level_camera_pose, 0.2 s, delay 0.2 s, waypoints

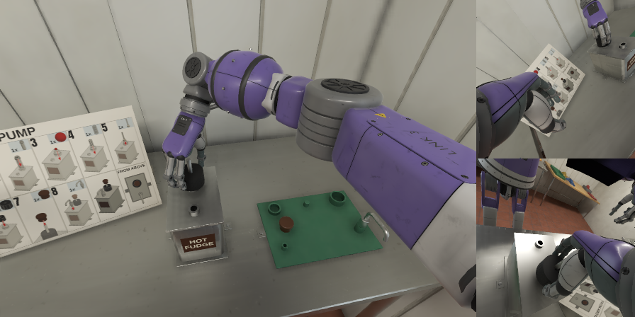R -110 381 382, -1 100 0, -50 0 -87, 63, tips 15 8 124, 24 85 126, 7 86 126, -10 40 66. L -418 283 173, -1 100 0, -12 0 -99, 37, tips 15 -21 125, 24 -73 125, 6 -73 126, -10 -40 66. Base. Head -17 41. Camera 1417, 0 66 75, 100 0 0
R472595345499600500450500413063t500500500i500500500m500500500r500500500 L396571293499600500488500401037t500500500i500500500m500500500r500500500 B500500500 E500500

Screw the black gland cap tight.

R473595345500600500448500414052t500506500i500495499m500495499r500500499 L396571293500600500488500401037
